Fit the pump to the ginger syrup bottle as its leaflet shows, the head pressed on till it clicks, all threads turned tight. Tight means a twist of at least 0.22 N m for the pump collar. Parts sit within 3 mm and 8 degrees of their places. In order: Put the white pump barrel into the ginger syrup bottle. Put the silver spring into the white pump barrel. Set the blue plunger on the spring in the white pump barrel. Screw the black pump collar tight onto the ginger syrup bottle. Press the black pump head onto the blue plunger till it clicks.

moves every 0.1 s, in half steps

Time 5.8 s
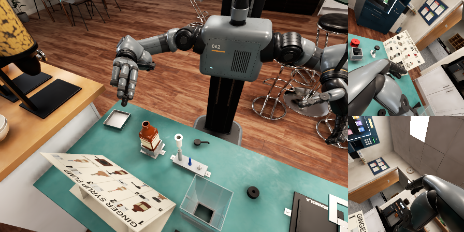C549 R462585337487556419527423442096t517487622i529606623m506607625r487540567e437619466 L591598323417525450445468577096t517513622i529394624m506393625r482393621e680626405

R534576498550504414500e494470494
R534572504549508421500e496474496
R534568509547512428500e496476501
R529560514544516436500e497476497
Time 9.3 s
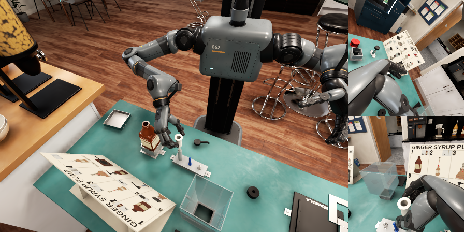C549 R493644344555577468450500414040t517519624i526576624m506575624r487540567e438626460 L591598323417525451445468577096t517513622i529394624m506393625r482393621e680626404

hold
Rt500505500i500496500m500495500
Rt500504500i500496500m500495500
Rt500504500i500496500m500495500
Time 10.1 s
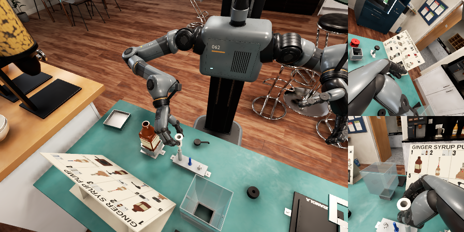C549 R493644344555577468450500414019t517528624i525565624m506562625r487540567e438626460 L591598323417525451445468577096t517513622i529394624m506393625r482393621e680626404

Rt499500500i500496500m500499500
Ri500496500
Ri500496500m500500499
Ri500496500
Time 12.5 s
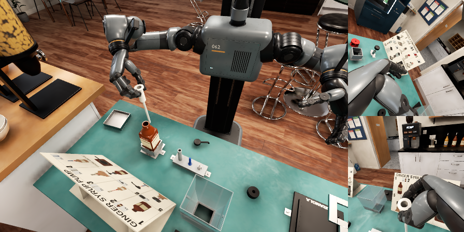C549 R463595360555577468450500413016t517529623i525561624m506561624r487541560e436610472 L591598323417525451445468577096t517513622i529394624m506393625r482393621e680626405

R468506516
R483508508500502500500
hold
R499502501
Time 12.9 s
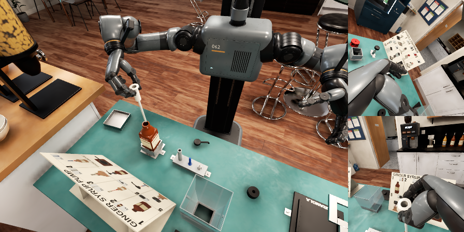C549 R460596362555577468450500414016t517529623i525561624m506561624r487541560e437614473 L591598323417525451445468577096t517513622i529394624m506393625r482393621e680626405

hold
R500500500
R501504499501500501500
R502512496504500504500
R502526496506500506500
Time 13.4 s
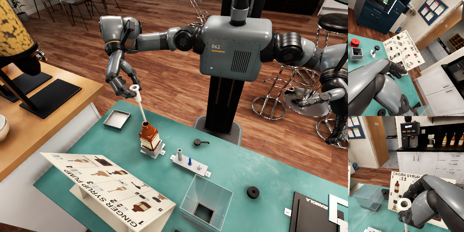C549 R460597362554578469450500414016t517529623i525561624m506561624r487541560e437613473 L591598323417525451445468577096t517513622i529394624m506393625r482393621e680626405

R503544497504500504500
R501562499503500503500
R500570500
R499574501t499505499
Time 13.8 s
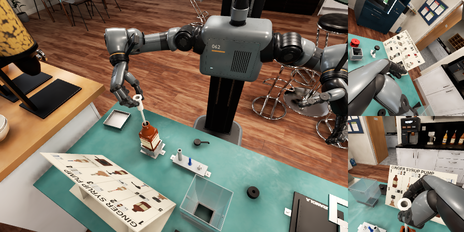C549 R461609361552580471450501413016t517529623i525561624m506561624r487541560e438618476 L591598323417525451445468577096t517513622i529394624m506393625r482393621e680626405

R500574503
R501572501
R500566500
R500558500
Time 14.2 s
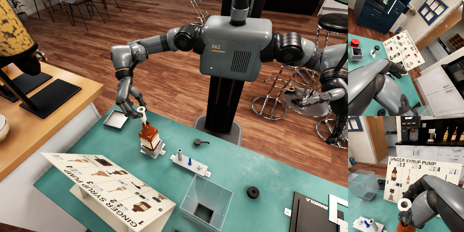C549 R461624361552580471450501413016t516529624i525561624m506562624r487541560e441625480 L591598323417525451445468577096t517513622i529394623m506393625r482393621e680626405

R501544501t501504500i500499500m500497499
R501534501
R500530500r500500501
R500528500t501505499
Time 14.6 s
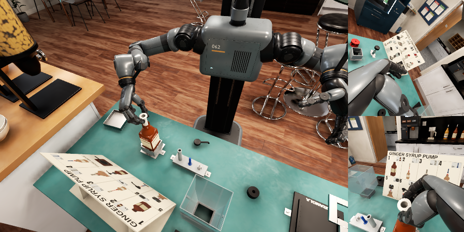C549 R461633362552580471450501413016t516529624i525561625m506562625r487541560e443629482 L591598323417525451445468577096t517513622i529394624m506393625r482393621e680626405

R500524500
R500516500
hold
hold
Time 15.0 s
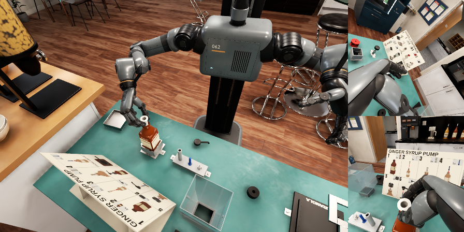C549 R461636361552580471450500413016t517529624i525561625m506561624r487541561e444630483 L591598323417525451445468577096t517513622i529394624m506393625r482393621e680626405

Ri500498499
Rt500506498i500497499
Rt500503499i500499499m500498499
Rt500500501i500501500m500500501
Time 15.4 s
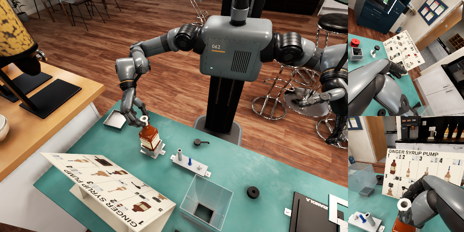C549 R461636361552580471450500413016t516529624i525561624m506561624r487541561e444630483 L591598323417525451445468577096t517513622i529394624m506393625r482393621e680626405

R500502500t500499500m500501500
R500500500t500499500i500502501m500502500
Rt500498499i500503500m500503500
R500498500t500497500i500504500m500504500
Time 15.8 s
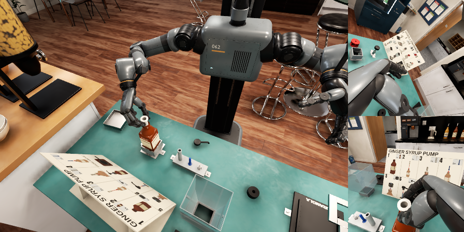C549 R461636361552580471450501413020t516527624i525564625m506563624r487541561e444630483 L591598323417525451445468577096t517513622i529394624m506393625r482393621e680626405

Rt500493500i501509500m500510501r500500502
R500496500t500493499i501509500m500510500r500499504
Rt500495499r500499504
Rm500503500r500499503
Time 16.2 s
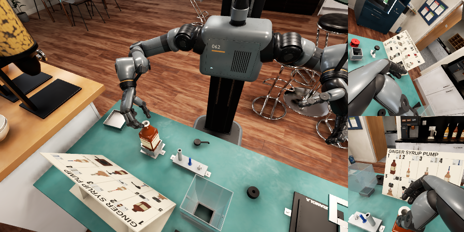C549 R461636361552580471450501413037t516520623i526573624m506573624r487540565e444630483 L591598323417525451445468577096t517513622i529394624m506393625r482393621e680626405

R499498501r500500502
hold
hold
hold
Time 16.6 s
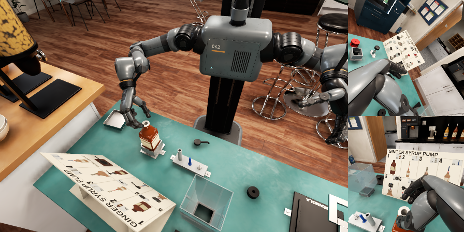C549 R461635362552580471450501413038t516520623i526573624m506574625r487540566e444630483 L591598323417525451445468577096t517513622i529394624m506393625r482393621e680626405

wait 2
R501492499
R504482496
R517480489503498503500e486474485
R536486480505496509500
